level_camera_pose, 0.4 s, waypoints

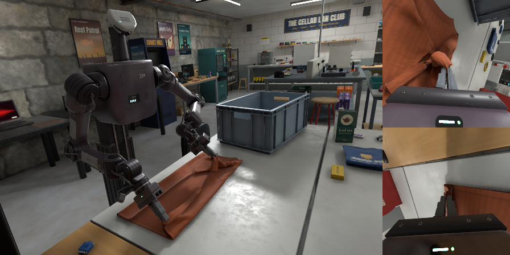R -137 529 665, 55 76 -34, -65 65 41, 4. L 78 496 1083, 71 71 -1, 70 -70 -15, 4. Base. Camera 589, -2 30 96, 100 8 0
R466632416555576466435565541004 L520624521571571499570430485004 B500500500

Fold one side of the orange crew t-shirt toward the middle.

R470629413545585472428553545002 L528617515565576497573437473001
